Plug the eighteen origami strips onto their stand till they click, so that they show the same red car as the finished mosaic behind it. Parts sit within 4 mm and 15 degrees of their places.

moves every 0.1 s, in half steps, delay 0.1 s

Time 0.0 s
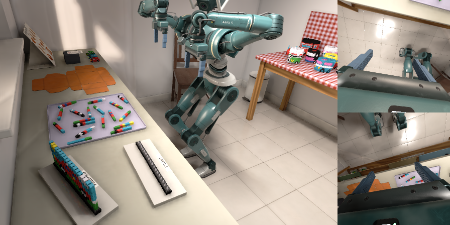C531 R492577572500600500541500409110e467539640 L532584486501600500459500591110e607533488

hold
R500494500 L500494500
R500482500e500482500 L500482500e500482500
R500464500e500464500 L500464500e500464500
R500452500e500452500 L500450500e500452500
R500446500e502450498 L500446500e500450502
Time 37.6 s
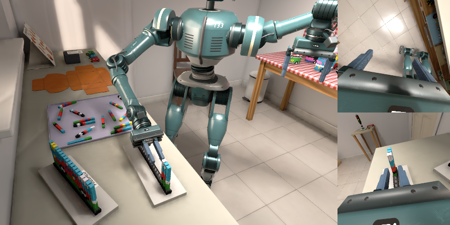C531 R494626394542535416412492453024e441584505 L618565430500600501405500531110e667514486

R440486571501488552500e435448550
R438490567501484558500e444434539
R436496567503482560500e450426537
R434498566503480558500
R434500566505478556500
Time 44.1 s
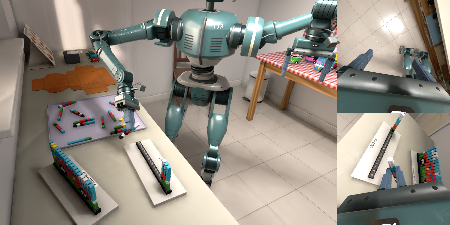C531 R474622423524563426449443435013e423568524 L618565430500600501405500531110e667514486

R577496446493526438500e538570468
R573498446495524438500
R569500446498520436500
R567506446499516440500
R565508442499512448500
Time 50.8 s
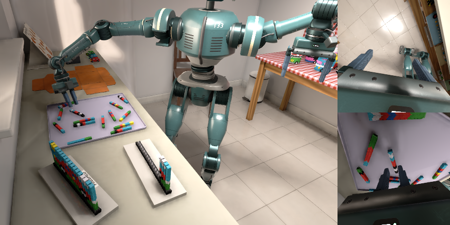C531 R386641500529594481553501585024e418557560 L618565430500600501405500531110e667514486

hold
hold
hold
hold
R509480490
R519460481496496500500
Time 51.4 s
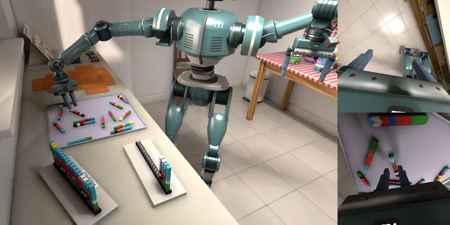C531 R385643500528594482553500585024e418557558 L618565430500600501405500531110e667514486

R536454464486482501500
R551460451476466505500
R561468441468454506500
R563474441463450508500
R565478440463450510500
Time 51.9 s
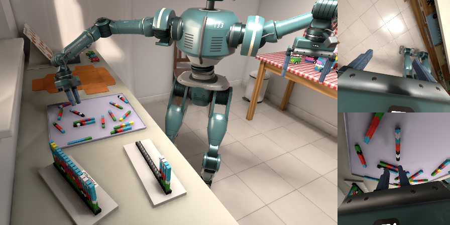C531 R397632489532591472529519594024e418554563 L618565430500600501405500531110e667514486

R568480436463452512500
R574482432461456514500
R576484430461458514500
R576484430463458516500
R576486428465460518500
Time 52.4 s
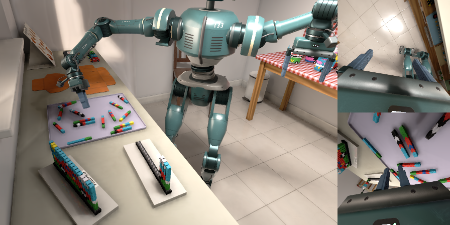C531 R416627471536582456486551585024e418555561 L618565430500600501405500531110e667514486

R578486426465462518500
R578488426463464518500
R580490424463464520500e498516462
R580490422463466522500e498514456
R580490422463468524500e501520452
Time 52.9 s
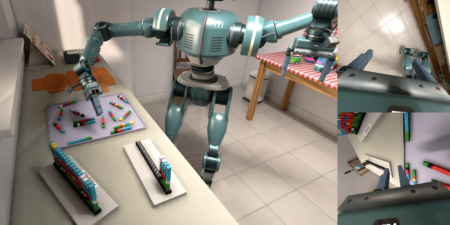C531 R437624452540572444451569554024e417559552 L618565430500600501405500531110e667514486

R580494424462468526500
R578494426462470526500
R578496426462472526500
R578496424462472528500
R578498424462472530500
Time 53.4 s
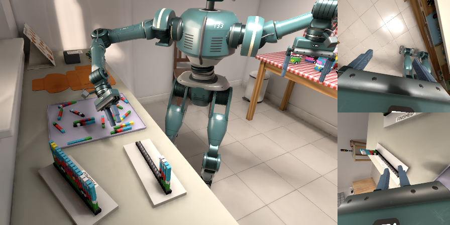C531 R458623432542560432425565512024e420567537 L618565430500600500405500531110e667514486

R576498426460474532500
R574500426460476534500
R570500428458476534500
R568502428458478536500
R568506430458480538500
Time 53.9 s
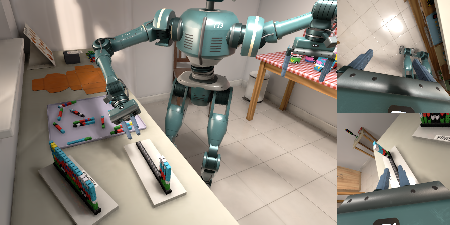C531 R476622414543548424412541476024e425573523 L618565430500600500405500531110e667514486

R566506430458482538500
R562512429466486532500
R556514429475490525500
R545514440485494515500
R528514458
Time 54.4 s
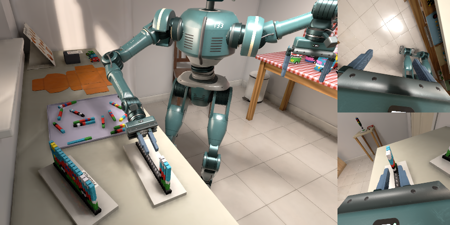C531 R495625394544534417411501454024e442584504 L618565430500600501405500531110e667514486

R511508477
R502504492
hold
hold
hold
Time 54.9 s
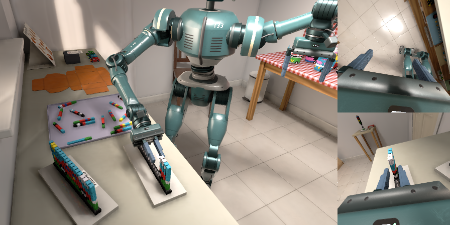C531 R498626390543533416411499454024e444584501 L618565430500600501405500531110e667514486

hold
hold
hold
R500502502
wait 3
R506504492
R513510485
R515512481
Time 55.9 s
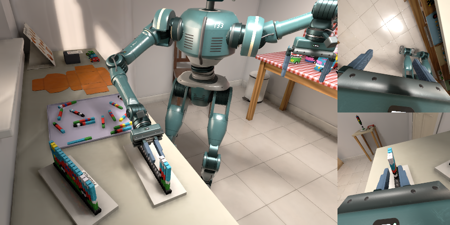C531 R498627389544533416411500454024e446584499 L618565430500600501405500531110e667514486

R511510481
R507506486
R504504492
hold
hold
